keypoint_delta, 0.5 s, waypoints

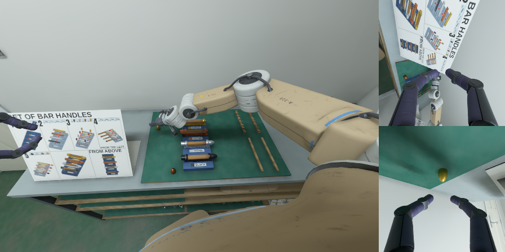R -166 523 496, -52 66 55, -73 -1 -68, 34, tips 0 -26 146, 0 25 147. L -403 280 218, 22 66 72, -32 -65 69, 14, tips 0 15 146, 0 -15 146. Base. Head -26 49. Camera 1412, 0 75 66, 100 0 0

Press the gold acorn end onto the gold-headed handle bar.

R498520502500500500500500500i500500500 L468499487500502498500502498t500500499i500500500 B500500500
